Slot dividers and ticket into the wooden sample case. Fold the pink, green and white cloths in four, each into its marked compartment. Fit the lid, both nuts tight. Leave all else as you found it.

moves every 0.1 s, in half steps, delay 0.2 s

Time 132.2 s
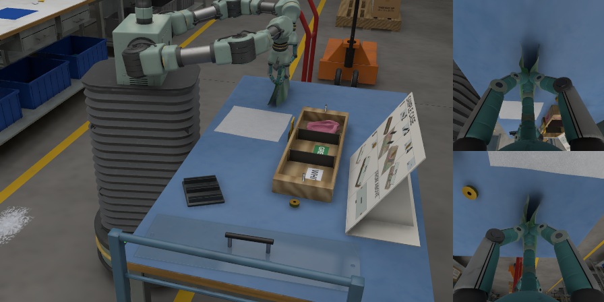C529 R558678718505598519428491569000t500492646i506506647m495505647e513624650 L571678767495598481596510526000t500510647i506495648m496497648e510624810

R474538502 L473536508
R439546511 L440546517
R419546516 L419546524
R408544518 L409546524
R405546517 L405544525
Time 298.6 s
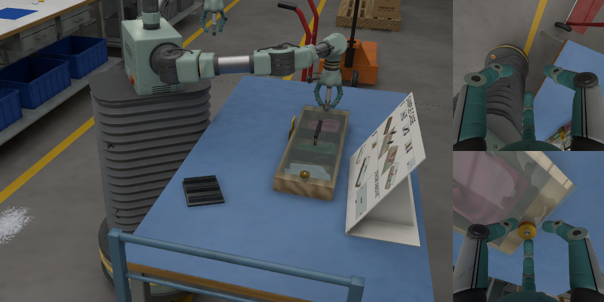C529 R601689680500600500511500599041t500473646i521523647m477513646e545630634 L488650799500600500583500556055t500536646i531483647m469483646e431613832

R494498489498364500500i507486500
R497498495500364502500i504493500m499500500
R498498498500364502500i502499500
R498498500500364500500
R498498500500364500500
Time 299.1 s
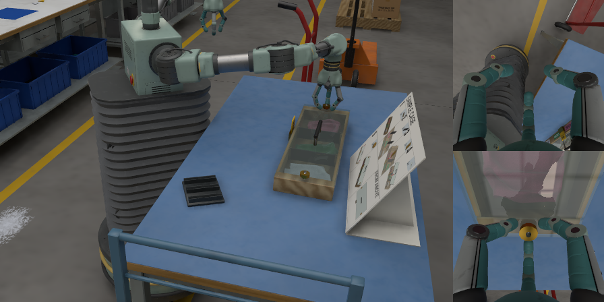C529 R600689679500600500425500566038t500473646i524512646m477513646e545628634 L488650798500600500583500556055t500536646i531483647m469483646e431613832

R498498498500364500500
R497498497500366500500
R497498497500366500500m501501500
R497498497500364500500
R498498498500364500500m501501500
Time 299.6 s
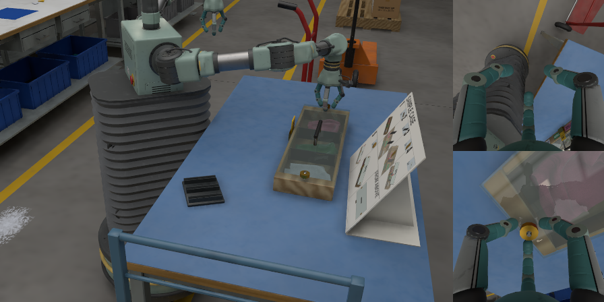C529 R600689680500600500403500475039t500473646i524513646m476513646e545626635 L488650799500600500583500556055t500536646i531483647m469483646e431613832

R498498498500364500500i500501501m501501501
R498498498500366500500
R497498497500364500500m500501501
R497498497500364500500
R498498498500364500500t500503500i496498500m504498500
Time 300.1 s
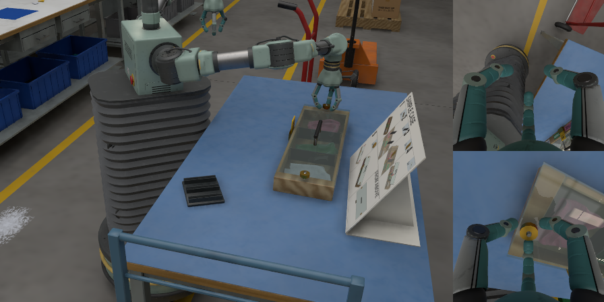C529 R600689679500600500474500403039t500473646i524514647m477513647e545624635 L488650799500600500583500556055t500536646i531483647m469483646e431613832

R498498498500362500500t500504501i495497500m505497500
R498498498500366500500
R498498498500402500500t500505500i495497500m504497500
R498498498500444500500t500506498i493496497m507496497
Rt500516492i480488488m521488488
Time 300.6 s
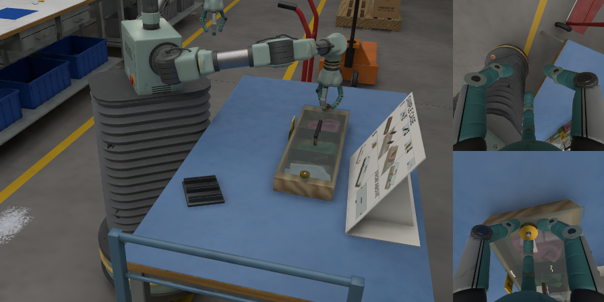C529 R600689679500600500557500418030t500477647i520512647m481511647e544623636 L488650799500600500583500556055t500536646i531483647m469483646e431613832

Rt500518491i478487486m524488486
Rt500514493i483490490m519491489
Rt500514494i482489490m520491489
R500496498500526500500t500515493i481489489m521490488
R500496498500570500500t500514494i482489490m520491489
R500496498500612500500t500516492i479488488m522489487
